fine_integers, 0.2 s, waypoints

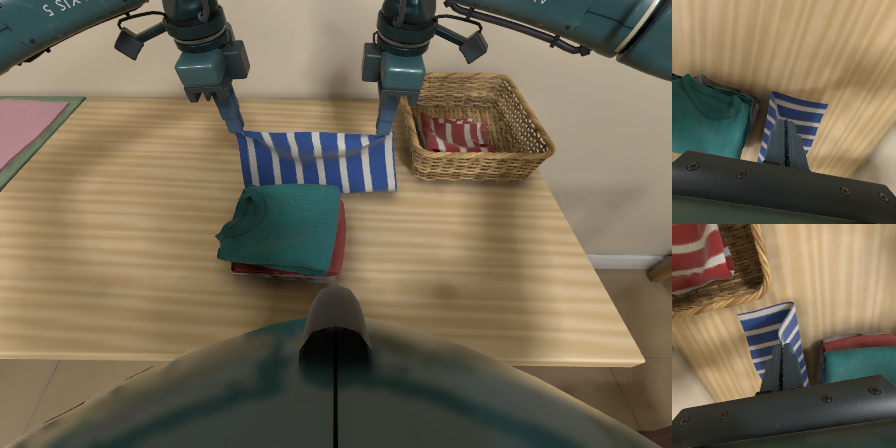R 526 -74 137, 7 6 -100, -100 1 -7, 2. L 530 156 138, 6 -6 -100, 100 1 6, 2. Base. Head 0 52. Camera 105 0 426, 62 0 -79, 0 -100 0
52550,-7424,13680,-21425,21701,-78,172,52989,15590,13763,21591,21663,-74,216,0,0,0,-10,9061

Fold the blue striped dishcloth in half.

52813,-7365,13368,-21427,21670,-112,0,53191,15575,13445,21590,21644,-54,501,1,-2,0,9,9055
